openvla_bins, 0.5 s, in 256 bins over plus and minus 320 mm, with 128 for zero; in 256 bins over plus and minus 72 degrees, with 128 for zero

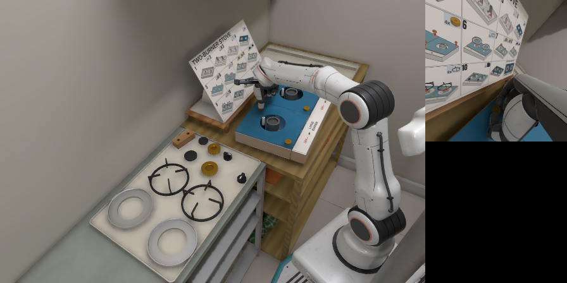R 213 -165 1364, 9 70 71, 12 -72 69, 9, tips 24 45 155, 25 88 157, 9 62 105, -14 57 94, -30 55 85. Base. Camera 942, -8 -70 -71

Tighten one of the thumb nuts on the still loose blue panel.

128 129 128 132 164 166 1 129 137 124 130 119 123 128 128 125 128 128 125 128 128 125 128 128 128
